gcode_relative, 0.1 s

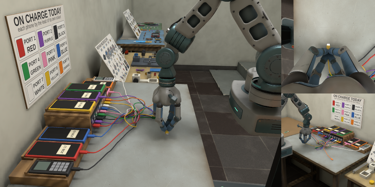R 424 109 46, -4 14 -99, 85 -51 -10, 1, tips 0 -13 159, 14 0 159, 0 8 157, -8 0 157. Base. Camera 432 862 530, 11 -90 -42, -99 -12 0

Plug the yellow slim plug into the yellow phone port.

G91 G1 X7.7 Y3.5 Z5.3 A0.2 B0.1 C-3.9 S0.0
M100 (thumb) 0.0 2.1 -2.5
M100 (index) -2.5 0.0 -2.4
M100 (middle) 0.0 -2.2 -2.6
M100 (ring) 2.3 0.0 -2.2
